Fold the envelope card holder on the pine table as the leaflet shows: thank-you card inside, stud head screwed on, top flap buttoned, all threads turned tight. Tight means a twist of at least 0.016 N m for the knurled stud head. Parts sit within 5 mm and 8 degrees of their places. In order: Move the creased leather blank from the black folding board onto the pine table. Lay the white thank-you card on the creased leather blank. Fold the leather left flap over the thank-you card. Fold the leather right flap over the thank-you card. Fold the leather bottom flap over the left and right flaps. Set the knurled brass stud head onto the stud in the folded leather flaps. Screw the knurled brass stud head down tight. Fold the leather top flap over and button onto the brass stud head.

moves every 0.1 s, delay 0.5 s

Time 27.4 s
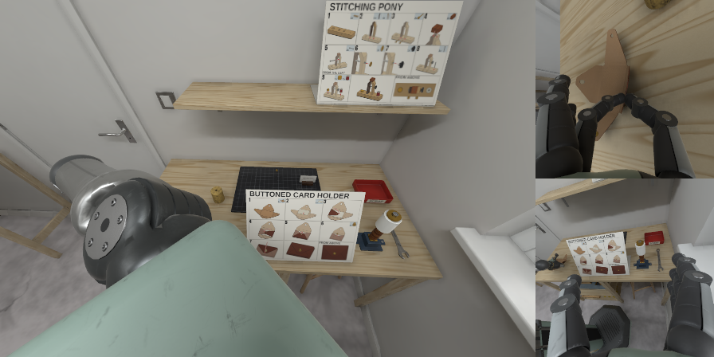C548 R608577240485545588598515509126t500425645i523574647m500574647r477574647e577530112 L419682346465571561579557480000t500508644i523418644m500494646r477418644e394579321 E548547

hold
hold
hold
hold
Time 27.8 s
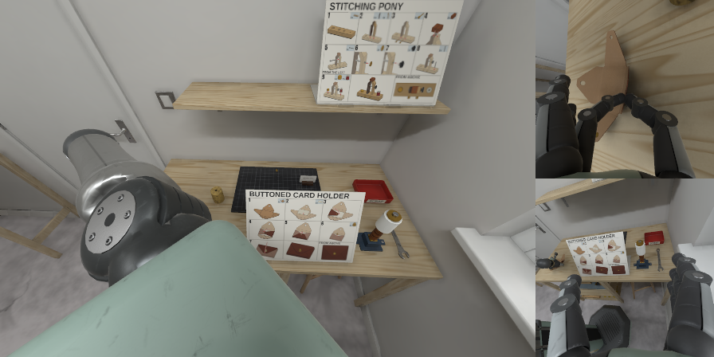C548 R608577240485545588598516509126t500425645i523574647m500574647r477574647e576530111 L415682348458570558580558487000t500508644i523418644m500494646r477418644e400569332 E548547

hold
hold
L500500499
hold
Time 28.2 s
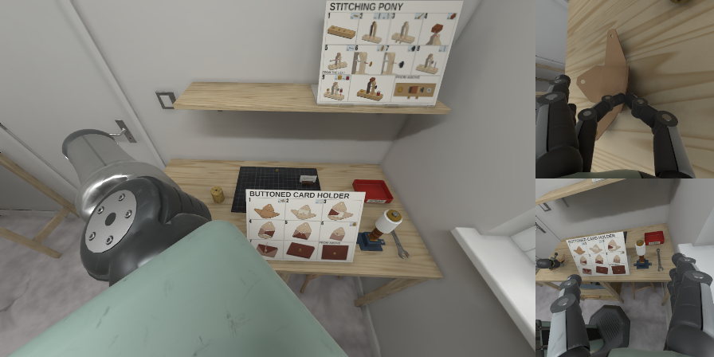C548 R608577240485545588598515509126t500425645i523574647m500574647r477574647e577530112 L416682348459570558580558487000t500508644i523418644m500494646r477418644e400569332 E548547

hold
Lt500493497m500513494
Lt500498500m500503499
Lt500501500m500499500
hold
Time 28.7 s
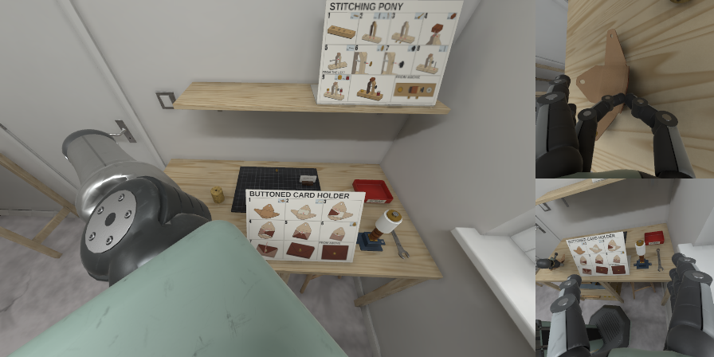C548 R608577240485545588598515509126t500425645i523574647m500574647r477574647e577530112 L416682348459570558580558487000t500508644i523418644m500494646r477418644e400569332 E548547

L500500500t500501499m500500499
Lm500500499
Lt500504500m500497500
Lt500509500i500491495m500491500r500491495
Lt500512500i500486491m500488500r500486491
Lt500509500i500486490m500491500r500486490
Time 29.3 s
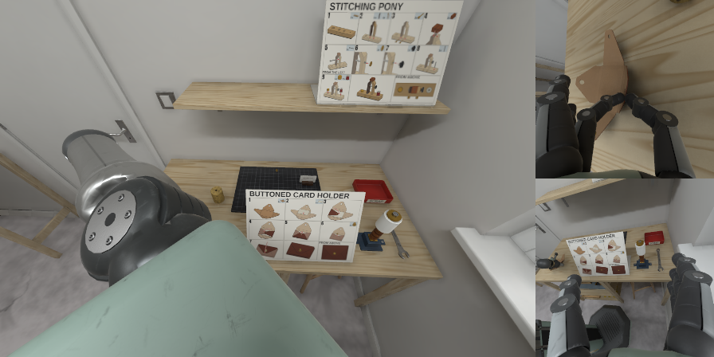C548 R608577240485545588598515509126t500425645i523574647m500574647r477574647e577530112 L416682348459570558580558487000t500510645i523418644m500492647r477418644e400570332 E548547

Li500492494r500492494
Lt500501501i500494495r500494495
hold
L500500500
